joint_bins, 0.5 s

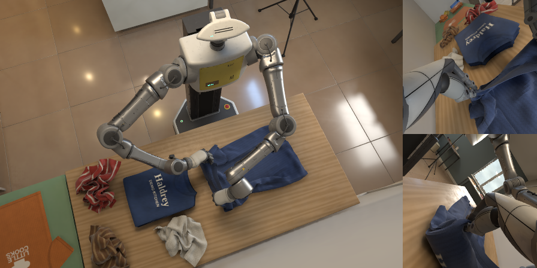R joints 52 77 -91 113 -22 33 45, 443 -175 918, 19 43 -88, -36 87 34, 0, tips 17 41 136, 24 55 136, 7 53 136, -11 51 132. L joints 75 10 -69 67 84 -61 -23, 649 -175 919, 0 14 -99, 0 99 14, 0, tips 17 -42 135, 26 -54 136, 7 -54 136, -11 -51 132. Torso joints 769. Base. Camera 799 -340 2459, -31 11 -94, 33 94 0

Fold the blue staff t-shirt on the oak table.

116 114 124 114 122 117 118 0 128 128 128 128 128 128 128 128 128 128 128 128 116 119 122 110 126 144 112 1 128 128 128 128 128 128 128 128 128 128 128 128 129 128 128 128
